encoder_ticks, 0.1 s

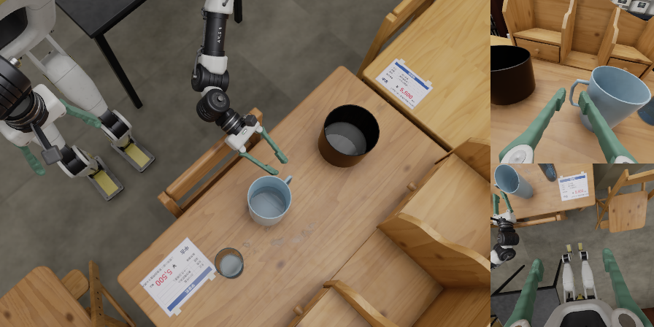R joints 156 7 -99 105 -75 39 -170, 433 -23 500, 0 0 -100, 0 -100 0, 124. L joints 71 45 -97 92 40 -50 -113, 699 339 127, 92 11 -39, 12 -99 -1, 28. Torso joints 485. Camera 882 36 1278, -21 20 -96, 70 71 -1
3825,2127,924,3243,1197,2487,116,124,2856,2558,949,3099,2504,1484,768,28,485

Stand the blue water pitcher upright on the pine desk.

3825,2126,924,3243,1196,2487,116,124,2853,2561,944,3111,2524,1479,754,28,485
